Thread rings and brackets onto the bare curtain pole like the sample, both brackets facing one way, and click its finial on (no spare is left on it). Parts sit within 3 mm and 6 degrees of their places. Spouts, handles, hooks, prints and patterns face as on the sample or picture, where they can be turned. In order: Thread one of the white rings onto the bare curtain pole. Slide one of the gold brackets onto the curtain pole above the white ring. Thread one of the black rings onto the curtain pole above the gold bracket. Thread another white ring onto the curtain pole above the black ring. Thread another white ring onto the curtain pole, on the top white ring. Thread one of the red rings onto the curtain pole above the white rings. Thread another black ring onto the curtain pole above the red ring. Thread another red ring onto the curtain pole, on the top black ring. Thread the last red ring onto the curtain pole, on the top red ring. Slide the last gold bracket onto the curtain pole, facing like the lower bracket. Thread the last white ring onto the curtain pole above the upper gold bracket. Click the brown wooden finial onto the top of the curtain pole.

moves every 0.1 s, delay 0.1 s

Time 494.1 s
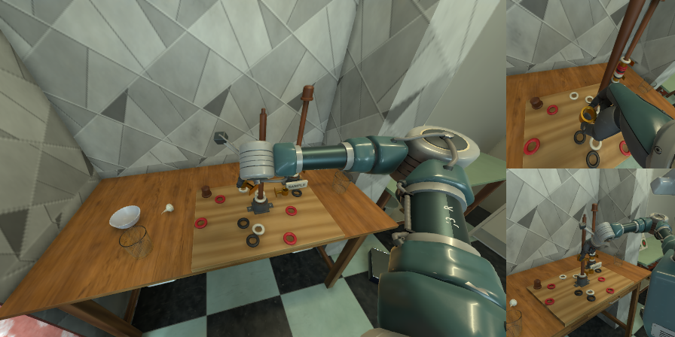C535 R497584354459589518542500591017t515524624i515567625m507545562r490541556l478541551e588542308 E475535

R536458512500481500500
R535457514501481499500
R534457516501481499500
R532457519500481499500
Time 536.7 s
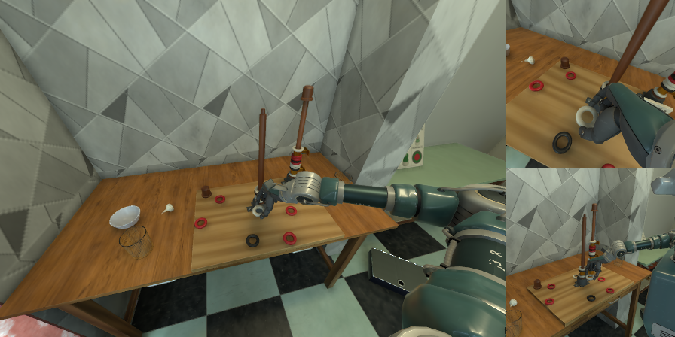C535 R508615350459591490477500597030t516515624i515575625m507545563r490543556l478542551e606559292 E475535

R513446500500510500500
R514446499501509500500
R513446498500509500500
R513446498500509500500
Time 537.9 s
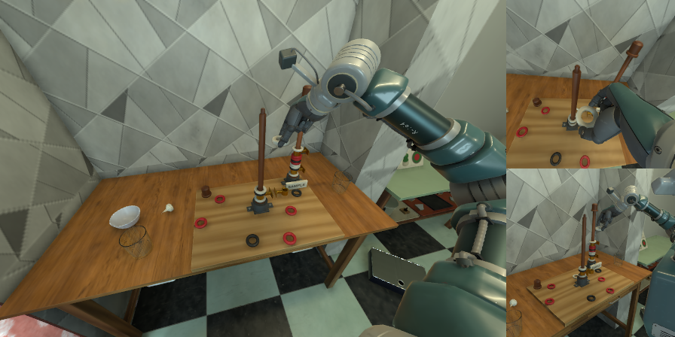C535 R521544356458590508520500598030t516515624i515575625m507545563r490543556l478542551e599543298 E475535

R485457527501511499500
R480465531501511499500
R477480530501509500500e468477517
R478494527501507500500
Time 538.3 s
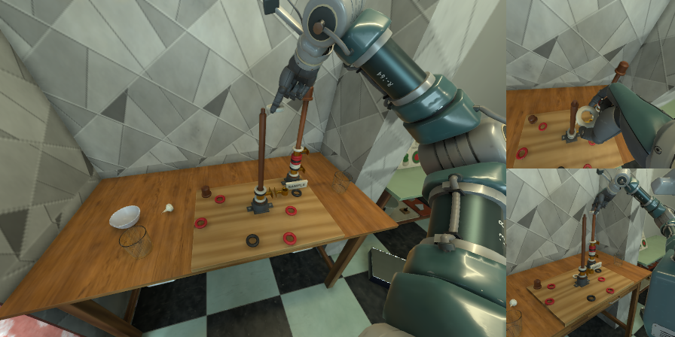C535 R515528368461591514534500594030t516515624i515575625m507545563r490543556l478542551e584532308 E475535

R485504517501505500500
R492508508500503500500
R497507501
R499504499501501500500
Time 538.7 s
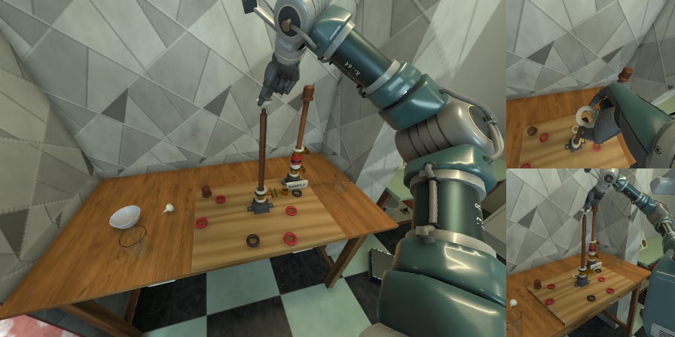C536 R510530375462591516540501592030t516515624i515575625m507545563r490543556l478542551e580530310 E475535

R499501498
hold
hold
hold
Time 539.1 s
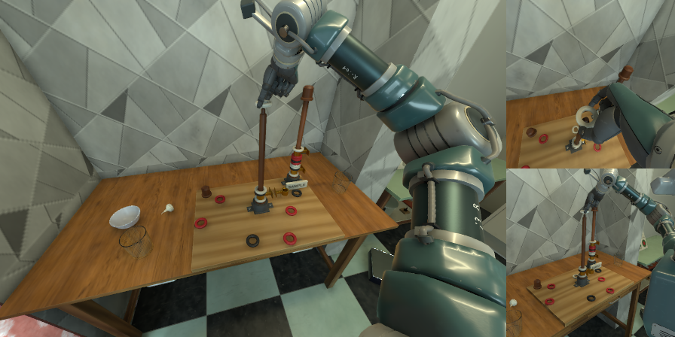C535 R510530375462591517541500591030t516515624i515575625m507545563r490543556l478542551e580531310 E475535

R499508497
R499518497
R500525498
R500529498
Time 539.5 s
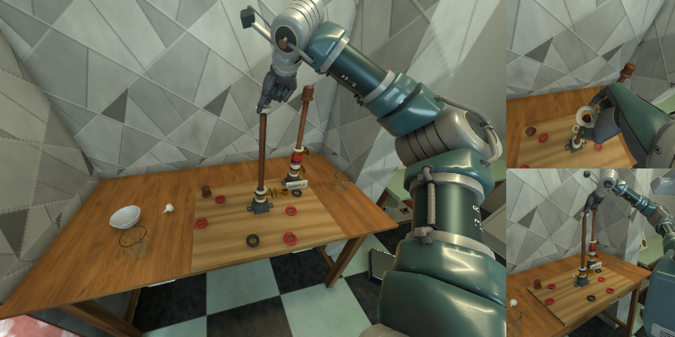C535 R510537375462591517541500591030t516515624i515575625m507545563r490543556l478542551e582534310 E475535

R499538498
R500548499
R500554499
R500555498500499501500
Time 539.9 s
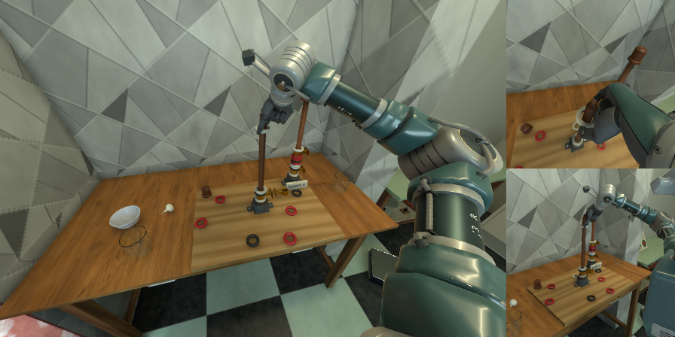C535 R510556375462591517541500591030t516515624i515575625m507545563r490543556l478542551e587542309 E475535

R500555498e512518494
R500556499e511516494
R499556499
R499556499
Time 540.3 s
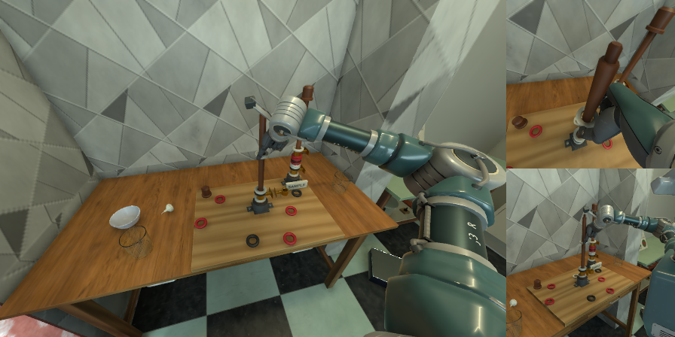C535 R510577375461591517540500592030t516515624i515575625m507545563r490543556l478542551e591548307 E475535

R500555499
R500554498
R500549498
R500542498
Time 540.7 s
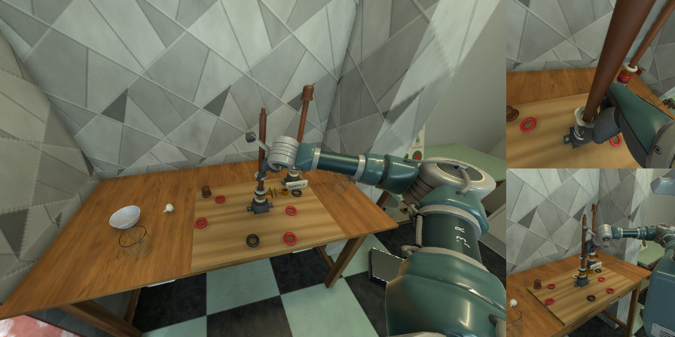C535 R510603375461591517540500592030t516515624i515575625m507545563r490543556l478542551e593556306 E475535

R500529499
R499518499
R499509499
R500504498
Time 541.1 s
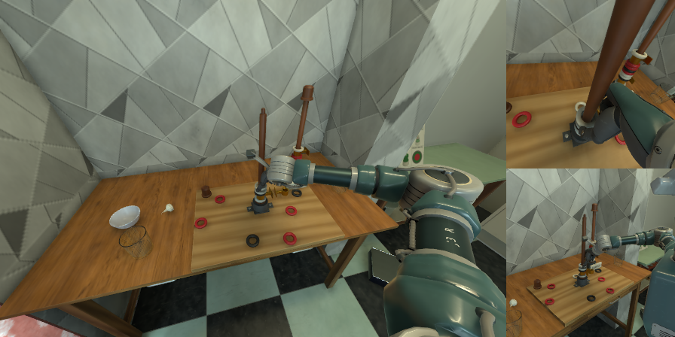C535 R510612375461591517540500591030t516515624i515575625m507545563r490543556l478542551e592559307 E475535

R500501498
hold
R499499499
hold
Rt501507499i501494499
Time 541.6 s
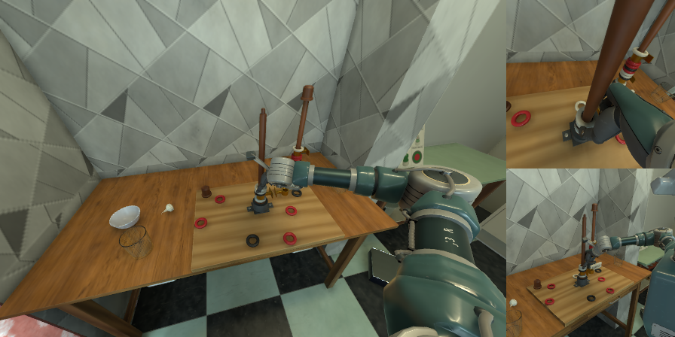C535 R510613375461591517540500591030t516515624i515575625m507545563r490543556l478542551e592559307 E475535

R500500499t500502500i500498500
R500502499t500499500i500501500
Rt500498500i500501500
R499501498t500498500i500502500
R499500498t500498500i500502500
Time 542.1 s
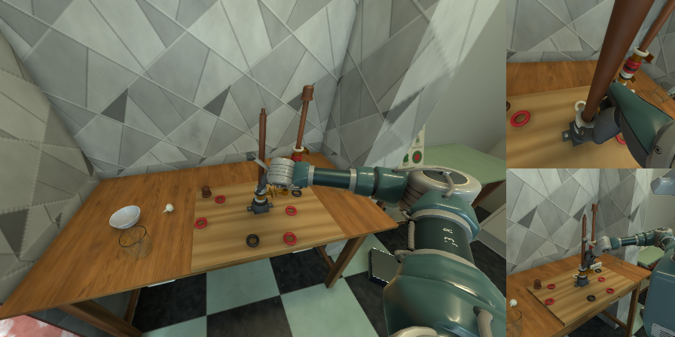C535 R510613375461591517540500591032t516514624i515576625m507545563r490543556l478542551e592560307 E475535

Rt500495500i500507500m500499502r500499501l500499501e500496501
Rt500492500i500510500m500499506r500498504
R500498498t500494500r500499504l500499504
R505495496m500500506r500498504l500499503
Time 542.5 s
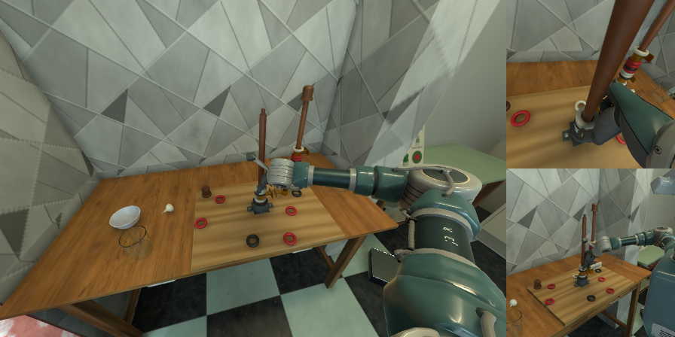C535 R510614375461591517541500591041t516508624i515584625m507544566r490541559l478541552e592559307 E475535

R512489492m500500506r500499506l501499506
R518483480500502501500
R516481467500505501500m499500504r500501503l500500503
R500487458501506501500r500500502l500500502
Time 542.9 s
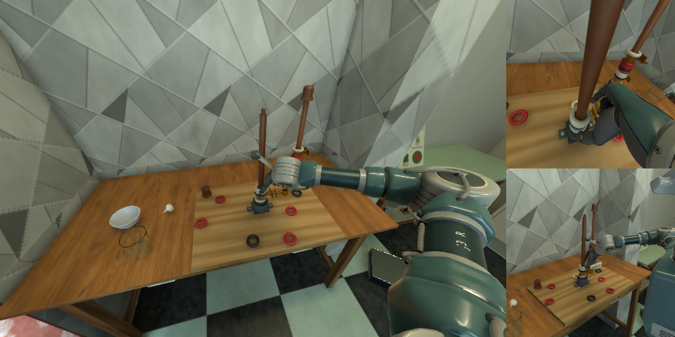C536 R516609370461590518542500591045t516506624i515587625m507544573r490540565l479539558e599558300 E475535

R479496457501506501500
R460506467500505501500
R451512481500503501500
R449517500500501501500e456502535
